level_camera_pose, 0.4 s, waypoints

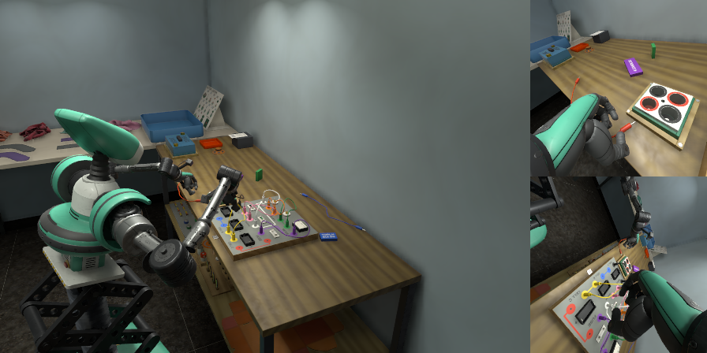R -117 662 1201, 34 90 26, -60 0 80, 13, tips 18 27 106, 18 67 108, 6 44 74, -10 40 66, -21 39 60. L -329 809 1615, 40 92 -5, -10 0 -99, 13, tips 17 -27 106, 17 -67 107, 6 -44 74, -10 -40 66, -21 -39 59. Base. Camera 1667, 0 41 91, 100 0 0
R471666550534590526440500580013t500500500i500500500m500500500r500500500l500500500 L418702654540592495490500401013t500500500i500500500m500500500r500500500l500500500 B500500500

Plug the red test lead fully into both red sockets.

Rt500500501 L418709657547588505511500401013t499500500
